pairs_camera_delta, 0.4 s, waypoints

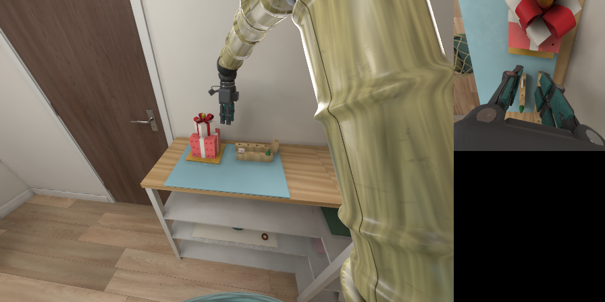R 2 -158 755, -1 81 58, 35 -55 76, 35. Camera 543, 0 -81 -58

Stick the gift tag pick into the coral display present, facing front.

position x=+44 y=+93 z=+30 rotation rx=-0.3 ry=-8.6 rz=-6.3 grip=-1
